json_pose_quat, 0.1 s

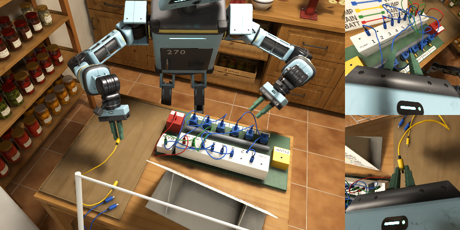R 630 -280 164, 48 14 -87, -10 -97 -21, 13. L 512 274 185, 33 -69 -64, -90 -44 0, 34. Base. Camera 1311 -75 1023, -68 0 -73, 0 100 1
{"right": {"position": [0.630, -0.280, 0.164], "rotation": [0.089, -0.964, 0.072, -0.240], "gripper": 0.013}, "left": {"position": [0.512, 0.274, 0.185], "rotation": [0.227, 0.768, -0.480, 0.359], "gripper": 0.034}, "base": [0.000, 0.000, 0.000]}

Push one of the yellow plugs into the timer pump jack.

{"right": {"position": [0.607, -0.268, 0.182], "rotation": [0.123, -0.956, 0.000, -0.268], "gripper": 0.000}, "left": {"position": [0.510, 0.240, 0.221], "rotation": [0.241, 0.770, -0.473, 0.355]}}
